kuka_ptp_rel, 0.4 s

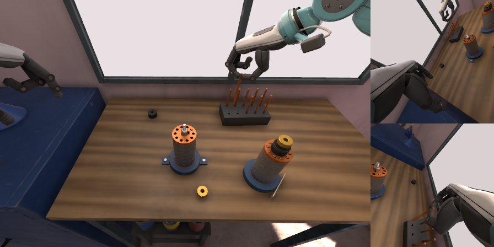R joints 113 45 -84 94 102 -61 -5, 578 -138 1039, 5 6 -100, 58 81 8, 0, tips 18 37 106, 19 53 108, 7 44 65. L joints 149 81 -104 127 104 -76 19, 419 288 1078, 0 0 -100, -87 50 0, 48, tips 15 -3 124, 15 -90 125, 6 -44 74. Torso joints 214. Base. Head 1 46. Camera 189 1 1268, 69 1 -72, 2 -100 0

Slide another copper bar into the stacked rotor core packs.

R: PTP_REL {A1 7.89, A2 -5.56, A3 -0.98, A4 12.32, A5 -4.73, A6 0.16, A7 21.13}
R: GRIP(0.4)
R: SET_middle({middle_x 0.0, middle_y 0.5, middle_z -1.6})
L: PTP_REL {A1 0.39, A2 -0.12, A3 0.29, A4 -0.17, A5 0.35, A6 -0.38, A7 0.04}
L: GRIP(48.7)
SET_torso({t1 -2.6})
